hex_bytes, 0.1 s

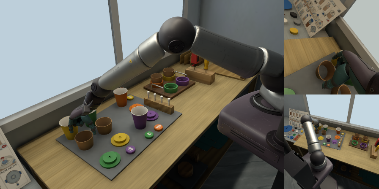R -284 556 692, 1 100 0, -99 1 16, 61, tips 15 -5 124, 15 98 125, 6 44 74, -10 41 66, -21 39 59. Base. Camera 645, -3 49 87, 100 5 0

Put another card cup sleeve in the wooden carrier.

8008008008008008005C3800800800800800800800800800800800800800800800800800800
